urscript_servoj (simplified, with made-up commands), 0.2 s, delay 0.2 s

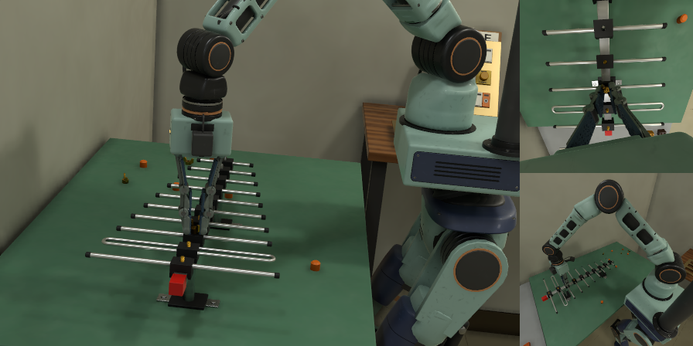R joints -31 43 13 91 -12 46 126, 450 349 135, 1 0 -100, -98 -22 -1, 13. Torso joints 398. Base. Camera 275 1578 658, 6 -94 -33, -99 -9 8
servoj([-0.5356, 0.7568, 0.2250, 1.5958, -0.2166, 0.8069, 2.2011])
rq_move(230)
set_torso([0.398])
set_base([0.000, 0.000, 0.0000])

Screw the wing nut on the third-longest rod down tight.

servoj([-0.6165, 0.7457, 0.1110, 1.5953, -0.1095, 0.7986, 2.6660])
rq_move(255)
set_base([0.000, 0.000, 0.0001])
